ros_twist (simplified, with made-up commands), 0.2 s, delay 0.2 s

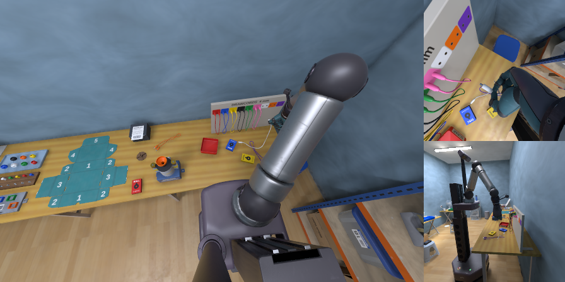R 491 -251 227, 18 58 -79, 5 -81 -58, 0, tips 18 39 107, 19 51 108, 7 45 62, -10 44 55, -22 42 50. Base. Camera 10 145 901, 51 -5 -86, -10 -99 0

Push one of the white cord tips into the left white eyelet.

twist: {linear: {x: 0.000, y: 0.000, z: 0.000}, angular: {x: 0.00, y: 0.00, z: 0.00}}
gripper: {position: 0.000}
thumb: {thumb_x: 0.000, thumb_y: 0.000, thumb_z: 0.000}
index: {index_x: 0.000, index_y: 0.000, index_z: 0.000}
middle: {middle_x: 0.000, middle_y: 0.000, middle_z: 0.000}
ring: {ring_x: 0.000, ring_y: 0.000, ring_z: 0.000}
little: {little_x: 0.000, little_y: 0.000, little_z: 0.000}
cmd_vel: {linear: {x: 0.000, y: 0.000}, angular: {z: 0.00}}
